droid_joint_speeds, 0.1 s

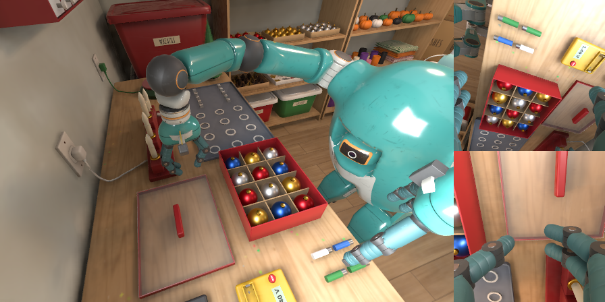R joints 131 35 -82 51 105 -98 44, 626 -54 140, 1 0 -100, 100 2 1, 32, tips 0 -25 145, 12 24 147, -12 24 147. L joints 39 132 12 118 -36 77 57, 370 252 221, 9 -24 -97, 95 33 1, 126, tips 0 75 145, 12 -74 147, -12 -74 147. Torso joints 383. Base. Camera 629 330 534, -20 -70 -69, -95 30 -4

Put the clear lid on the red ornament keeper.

[0.01, -0.02, 0.00, -0.01, 0.00, -0.01, 0.02, 0.75, 0.000, 0.000, 0.000, 0.000, 0.000, 0.000, 0.000, 0.000, 0.000, 0.04, -0.03, -0.03, 0.01, -0.02, 0.02, 0.01, 0.00, 0.000, 0.000, 0.000, 0.000, 0.000, 0.000, 0.000, 0.000, 0.000, 0.000, 0.110, 0.145, 0.00]
